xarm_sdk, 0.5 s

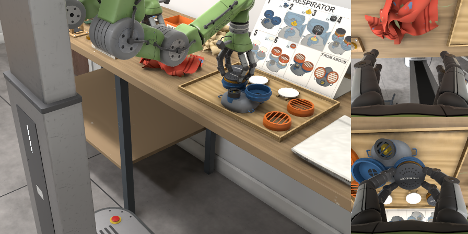R 471 -170 90, 0 0 -100, -7 100 0, 54, tips 18 -35 146, 18 35 146, -18 35 146, -18 -35 146. L 357 153 146, 0 0 -100, 0 -100 0, 126, tips 18 74 147, 18 -74 147, -18 -74 147, -18 74 147. Base. Camera -506 -1108 716, 53 68 -51, 79 -61 0
right.set_servo_cartesian([470.9, -170.2, 90.0, -179.9, -0.1, -175.9])
right.set_gripper_position(366)
right.move_thumb(18.4, -35.2, 146.1)
right.move_index(18.4, 35.2, 146.4)
right.move_middle(-18.4, 35.2, 146.4)
right.move_ring(-18.4, -35.1, 146.4)
left.set_servo_cartesian([357.3, 153.3, 146.2, 179.9, 0.0, 0.0])
left.set_gripper_position(850)
left.move_thumb(18.4, 74.0, 146.6)
left.move_index(18.4, -74.1, 146.5)
left.move_middle(-18.4, -74.1, 146.5)
left.move_ring(-18.4, 74.1, 146.5)
base.move(0.0, 0.0, 0.0)

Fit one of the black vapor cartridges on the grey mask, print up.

right.set_servo_cartesian([470.5, -170.4, 87.4, -179.9, 0.0, -175.9])
right.set_gripper_position(410)
right.move_thumb(18.5, -38.1, 146.4)
right.move_index(18.4, 38.1, 146.6)
right.move_middle(-18.4, 38.1, 146.7)
right.move_ring(-18.4, -38.2, 146.8)
left.set_servo_cartesian([357.2, 153.4, 146.2, 180.0, 0.0, 0.0])
base.move(0.1, 0.0, 0.0)
